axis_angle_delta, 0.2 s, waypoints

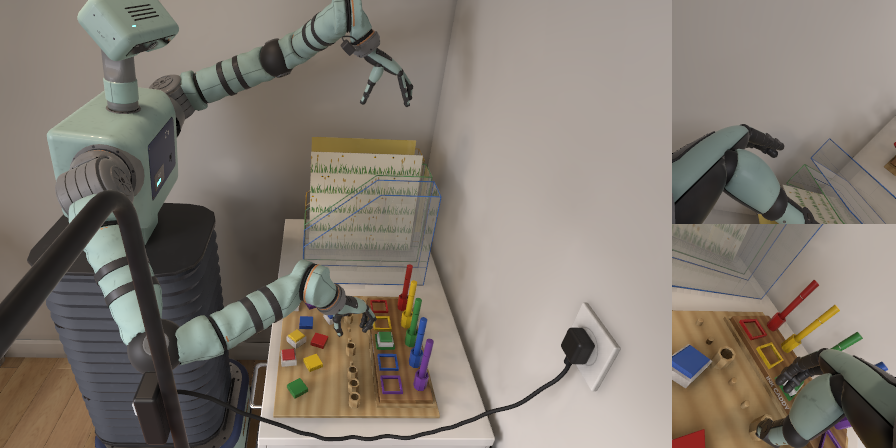R 537 -253 65, 5 3 -100, 96 29 5, 42, tips 12 12 104, 20 66 106, 6 67 105. L 601 36 490, 0 0 -100, -100 0 0, 81, tips 13 10 103, 18 -89 104, 3 -90 105. Camera 444 -965 799, 5 84 -54, 100 -3 5

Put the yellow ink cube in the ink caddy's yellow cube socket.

right position: -5.5 0.5 -0.2; rotation: 0.00 0.02 1.00 14.3; gripper: 4.2; thumb: 0.0 0.0 0.0; index: 0.0 0.0 0.0; middle: 0.0 0.0 0.0
left position: 0.0 0.0 0.0; rotation: 0.32 0.95 0.05 0.1
